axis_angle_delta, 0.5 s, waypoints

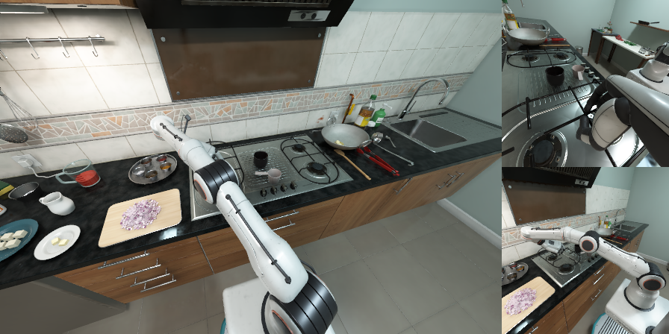R 725 124 107, 29 -30 -91, -70 -71 1, 2, tips 25 50 154, 26 83 156, 9 64 89, -14 61 79, -31 59 72. Base. Head -16 42. Camera 24 135 679, 71 -21 -67, -28 -96 0

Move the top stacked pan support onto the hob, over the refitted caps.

position: -0.2 0.9 -4.8; rotation: 0.37 -0.04 0.93 0.8; gripper: 0.0; thumb: 0.2 0.8 -0.4; index: 0.1 -0.7 -0.3; middle: 0.0 0.0 0.0; ring: 0.0 0.0 0.0; little: 0.1 0.0 0.0
base: 0.0 0.0 0.0
head: 0.5 0.0
